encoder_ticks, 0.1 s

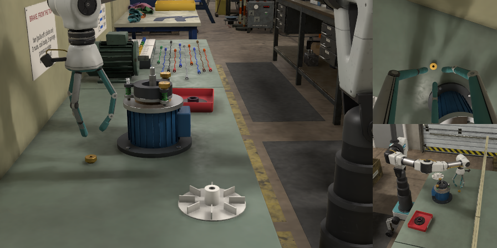R joints 96 21 -102 64 -83 82 -34, 647 -55 87, -1 -1 -100, -24 -97 1, 44, tips 0 -28 199, 25 14 199, -24 14 199. Torso joints 328. Base. Camera 428 1027 466, -1 -95 -32, -100 1 -1
3140,2290,890,2776,1103,2983,1663,44,0,-28,199,25,14,199,-24,14,199,328,0,0,2048

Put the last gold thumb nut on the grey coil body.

3101,2278,885,2754,1082,2945,1560,44,0,-29,199,25,14,199,-24,14,199,328,0,0,2048
